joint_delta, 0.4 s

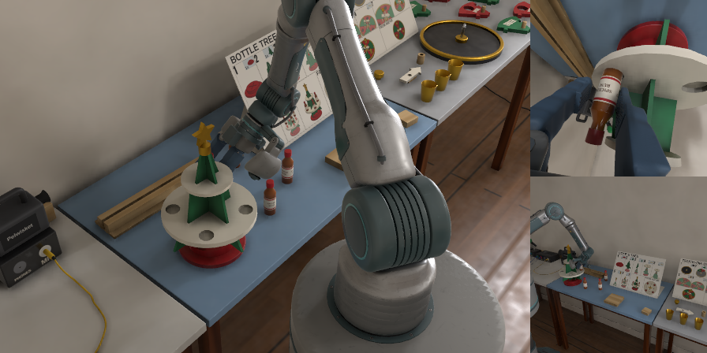R joints 39 54 100 57 56 -150, 537 -186 141, 31 64 -70, -90 43 0, 43. Torso joints 288. Base. Camera -177 644 1074, 43 -63 -65, -83 -56 0

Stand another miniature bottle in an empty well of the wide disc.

R516486499480515511510 B500500500
